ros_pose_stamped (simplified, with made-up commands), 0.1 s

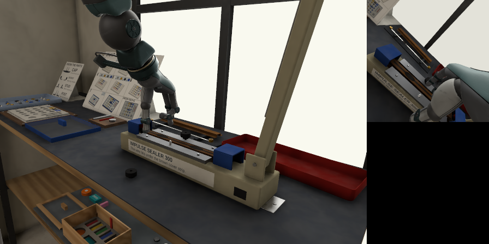R 88 -497 127, 0 0 -100, 3 -100 0, 47, tips 15 6 126, 17 89 127, 5 48 98. Base. Camera -354 -82 310, 63 -72 -28, -74 -67 3
pose: {position: {x: 0.0879, y: -0.4970, z: 0.1271}, orientation: {x: 1.000, y: 0.013, z: 0.000, w: 0.000}}
gripper: {position: 0.0473}
thumb: {thumb_x: 0.0150, thumb_y: 0.0063, thumb_z: 0.1262}
index: {index_x: 0.0174, index_y: 0.0893, index_z: 0.1273}
middle: {middle_x: 0.0052, middle_y: 0.0479, middle_z: 0.0980}
base: {forward: 0.0000, left: 0.0000, turn_left: 0.000}

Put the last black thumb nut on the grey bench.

pose: {position: {x: 0.0880, y: -0.4970, z: 0.1270}, orientation: {x: 1.000, y: 0.013, z: -0.001, w: 0.000}}
gripper: {position: 0.0960}
thumb: {thumb_x: 0.0150, thumb_y: -0.0127, thumb_z: 0.1233}
index: {index_x: 0.0234, index_y: 0.1063, index_z: 0.1243}
middle: {middle_x: 0.0042, middle_y: 0.1039, middle_z: 0.1260}
